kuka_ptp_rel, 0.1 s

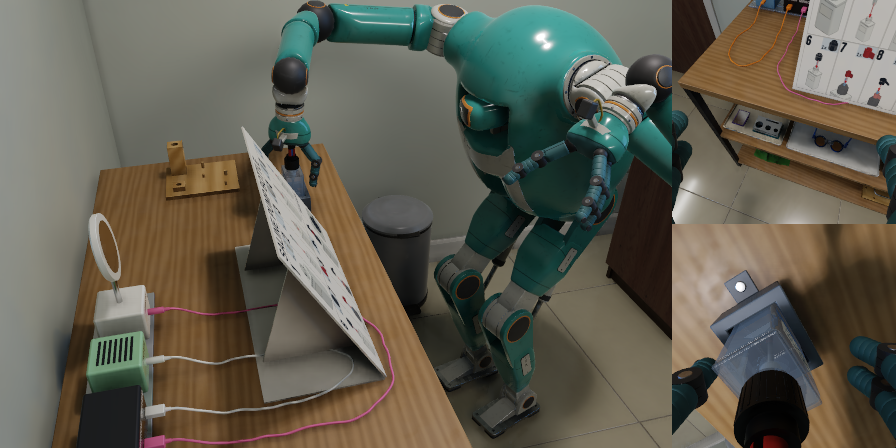R joints 116 51 -82 86 94 -88 101, 569 -127 874, 4 -9 -100, 75 -66 9, 91, tips 0 -55 146, 12 53 146, -12 53 147. L joints 7 69 68 141 -102 94 -60, 391 435 1057, 80 4 -61, 3 -100 -3, 126, tips 0 75 145, 12 -74 147, -12 -74 147. Torso joints 388. Base. Camera 1045 1007 1542, -39 -74 -55, -88 47 -2

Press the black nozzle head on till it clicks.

R: PTP_REL {A1 -0.06, A2 -0.10, A3 -0.02, A4 -0.13, A5 -0.05, A6 0.04, A7 -0.04}
R: GRIP(91.6)
